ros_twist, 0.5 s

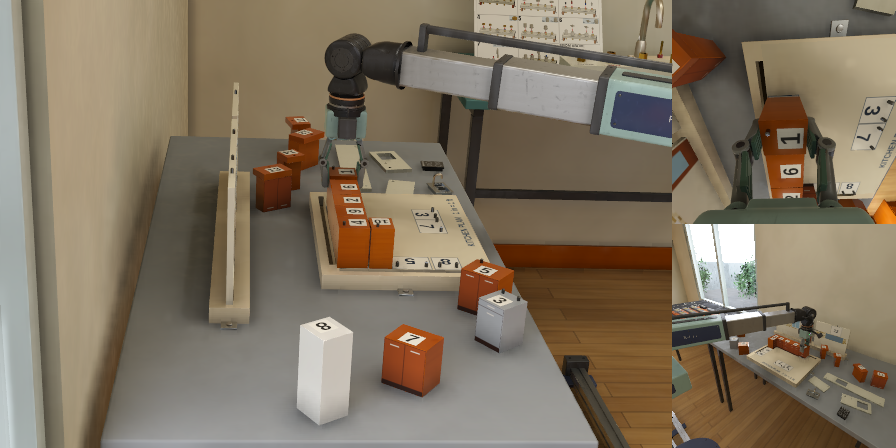R 731 -323 63, 0 -1 -100, -100 0 0, 49. Camera 896 1551 717, -8 -93 -37, -100 6 5

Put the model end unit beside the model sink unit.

twist: {linear: {x: 0.000, y: 0.000, z: -0.007}, angular: {x: 0.00, y: 0.00, z: 0.00}}
gripper: {position: 0.039}
